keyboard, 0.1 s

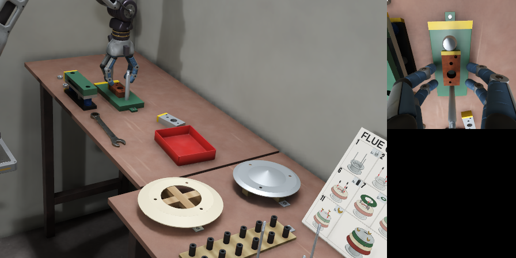R -190 715 1750, 0 100 0, 83 0 55, 57, tips 18 -36 147, 18 37 147, -18 36 146, -18 -37 147. Camera 1650, 5 45 89, 99 -10 0

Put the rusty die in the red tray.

> f9 x5 thumb 0 3 0 index 0 -3 0 middle 0 -3 0 ring 0 3 0
